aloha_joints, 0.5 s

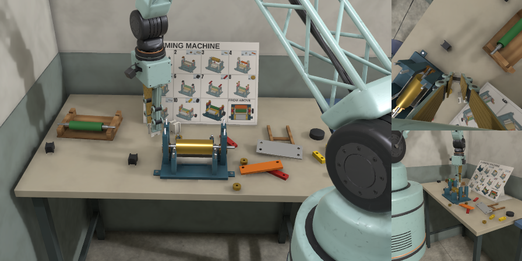R joints 55 49 105 0 25 -86, 476 -633 909, 1 -1 -100, 53 -85 2, 24. Torso joints 227. Base. Camera 319 509 1627, 1 -84 -55, -100 -2 1
[0.957, 0.854, 1.827, -0.004, 0.444, -1.506, 0.14, 0.227, 0.000, 0.000, 0.000]

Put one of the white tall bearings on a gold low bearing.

[0.952, 0.696, 1.878, -0.004, 0.566, -0.800, 0.09, 0.227, 0.000, 0.000, 0.000]
